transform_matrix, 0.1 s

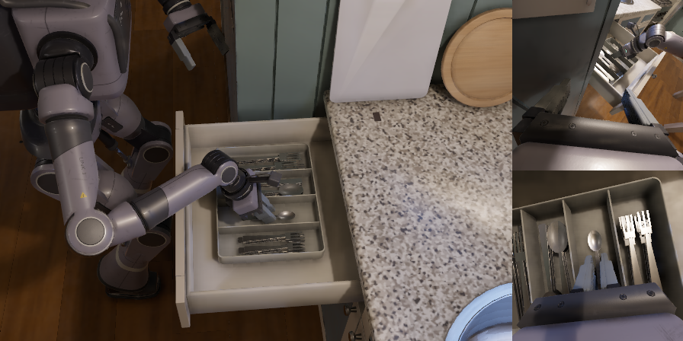R 443 -369 778, 50 -2 -87, -2 -100 1, 15. L 324 -18 947, 46 -73 -51, -79 -60 14, 94. Camera 348 -1100 1935, 5 59 -80, 100 -8 1
right matrix: 0.868 -0.016 0.496 0.443 -0.009 -1.000 -0.017 -0.369 0.497 0.010 -0.868 0.778; gripper: 0.015
left matrix: 0.405 -0.791 0.459 0.324 -0.341 -0.596 -0.727 -0.018 0.849 0.138 -0.511 0.947; gripper: 0.094

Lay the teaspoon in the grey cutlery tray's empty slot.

right matrix: 0.867 -0.018 0.498 0.443 -0.012 -1.000 -0.016 -0.369 0.499 0.008 -0.867 0.777; gripper: 0.030
left matrix: 0.405 -0.791 0.459 0.324 -0.341 -0.596 -0.727 -0.018 0.848 0.138 -0.511 0.947
